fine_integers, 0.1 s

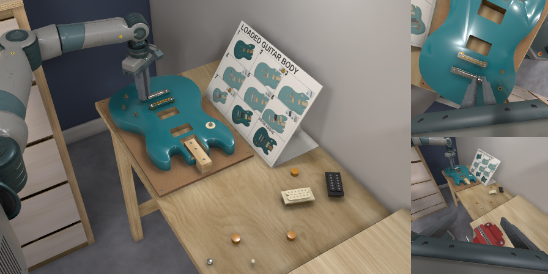R 551 -69 368, 14 73 -67, 98 -21 -3, 128. L 324 819 88, 0 0 -100, -52 -85 0, 15. Base. Camera 491 -440 1101, 2 72 -70, 100 -4 -1
55117,-6861,36842,-19269,-15420,-8315,12800,32383,81854,8834,30224,-8549,-19,1489,0,0,0

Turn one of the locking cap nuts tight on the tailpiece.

55128,-6867,36835,-19270,-15417,-8311,12800,32378,81861,8888,25791,-17911,-26,886,-5,-3,-2
